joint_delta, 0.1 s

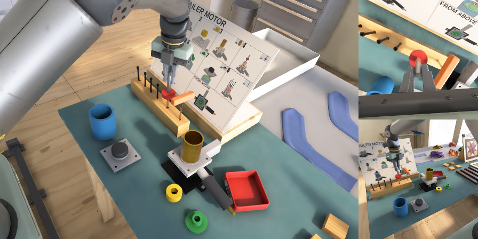R joints 9 47 40 83 -32 62 7, 616 159 999, 0 0 -100, 50 -87 0, 13. Torso joints 574. Camera 200 -342 1474, 49 51 -71, 78 -62 9

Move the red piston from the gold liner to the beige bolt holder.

R496508496497498501500487
